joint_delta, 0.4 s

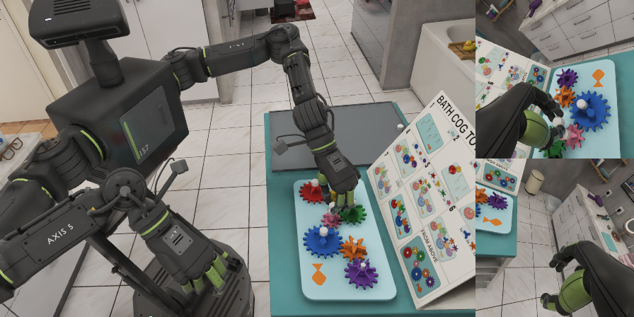R joints 99 72 -83 134 68 -86 68, 411 -268 181, -1 0 -100, 99 -13 -1, 45, tips 15 17 124, 24 76 125, 7 77 125, -10 40 66, -22 39 59. L joints 101 30 -106 93 75 -49 42, 561 56 104, -1 1 -100, -87 50 1, 11, tips 15 -33 124, 24 -58 125, 6 -59 125, -10 -42 56, -22 -42 50. Torso joints 399. Base. Camera 685 -500 738, -43 64 -64, 88 46 -12

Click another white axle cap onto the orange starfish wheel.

R501500501501501499501501t500499499i500500500m500501500r500500500l500500500 L459355529264533489452489t500486495i499506497m499507496r500500500l501501500 B500500500
